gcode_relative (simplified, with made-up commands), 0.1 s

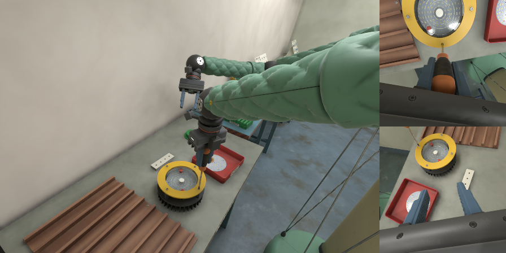R 834 -241 265, 7 71 -70, 99 -10 0, 50. L 769 62 223, 0 0 -100, -84 -55 0, 27. Base. Camera 841 551 658, -2 -85 -53, -100 -3 9

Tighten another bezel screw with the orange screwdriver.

T2 G91 G1 X0.7 Y0.1 Z-0.1 A0.1 B-0.2 C-11.0 S0.5
